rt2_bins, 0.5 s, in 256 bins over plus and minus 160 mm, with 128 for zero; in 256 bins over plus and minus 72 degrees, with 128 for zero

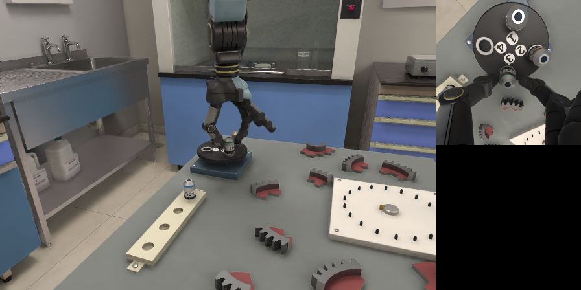R 627 -233 106, -1 -1 -100, -74 -67 2, 35, tips 0 -30 176, 30 125 157, 0 29 177, -30 125 157. Camera 463 552 428, 22 -89 -39, -97 -23 -3

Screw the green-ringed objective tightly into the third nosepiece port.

0 128 128 128 129 128 227 194 128 129 128 128 128 128 128 128 129 128 128 128
